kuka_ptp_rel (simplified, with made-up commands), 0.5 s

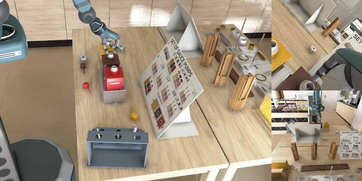R joints 11 31 130 -17 0, 526 -72 983, -1 0 -100, 98 -18 -1, 10, tips 15 29 125, 15 63 126, 6 45 63. Torso joints 759. Base. Camera 24 -1144 1723, 41 65 -64, 88 -48 7

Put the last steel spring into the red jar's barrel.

PTP_REL {A1 1.41, A2 -2.89, A3 -0.43, A4 3.32, A5 -0.13}
GRIP(16.7)
SET_thumb({thumb_x -0.1, thumb_y -1.0, thumb_z 0.0})
SET_index({index_x 0.5, index_y 1.6, index_z 0.0})
SET_middle({middle_x 0.1, middle_y -0.7, middle_z 6.3})
